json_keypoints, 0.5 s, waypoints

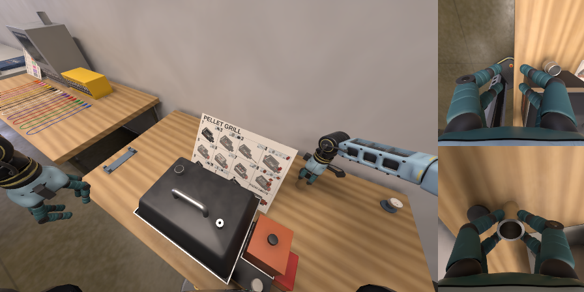R 485 -388 78, 0 0 -100, -71 71 0, 18, tips 20 -17 130, 19 17 130, -19 17 130, -19 -18 130. L 292 389 267, 0 0 -100, 86 -51 0, 27, tips 18 22 131, 19 -22 131, -19 -22 131, -19 22 131. Base. Head 0 47. Camera 132 0 661, 68 0 -73, 0 -100 0
{"right": {"points": [485.1, -387.9, 198.0, 498.8, -401.7, 78.1, 471.5, -374.6, 78.0], "thumb": [19.9, -17.3, 129.8], "index": [18.6, 17.4, 130.1], "middle": [-18.6, 17.0, 130.3], "ring": [-18.6, -17.5, 130.4]}, "left": {"points": [291.8, 388.8, 386.7, 311.8, 376.8, 266.7, 271.2, 400.9, 266.8], "thumb": [18.2, 21.7, 130.6], "index": [18.6, -21.8, 130.9], "middle": [-18.6, -22.0, 130.6], "ring": [-18.6, 22.0, 130.8]}, "base": [0.0, 0.0, 0.000], "head": [0.001, 0.820]}

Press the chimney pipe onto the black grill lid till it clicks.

{"right": {"points": [484.9, -387.7, 255.8, 493.5, -396.4, 135.9, 476.5, -379.5, 135.8], "thumb": [19.0, -1.6, 123.1], "index": [18.6, -9.8, 116.3], "middle": [-18.6, -9.1, 116.7], "ring": [-18.6, 9.3, 116.7]}, "left": {"points": [291.6, 389.0, 386.7, 311.8, 376.8, 266.7, 270.9, 401.1, 266.7], "thumb": [18.2, 21.6, 130.6], "index": [18.6, -21.7, 131.0], "middle": [-18.6, -21.9, 130.7], "ring": [-18.6, 22.2, 130.8]}, "base": [-0.1, -0.1, 0.000]}
